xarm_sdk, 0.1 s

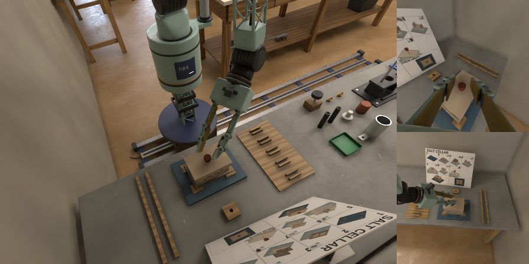R 755 -167 947, 39 -66 -64, -86 -51 0, 50. Camera 1120 -336 1575, -57 21 -79, 43 90 -7
arm.set_servo_cartesian([755.4, -167.4, 947.4, -179.7, -50.2, -59.9])
arm.set_gripper_position(242)

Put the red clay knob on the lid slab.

arm.set_servo_cartesian([740.6, -143.5, 975.4, -179.8, -50.0, -60.0])
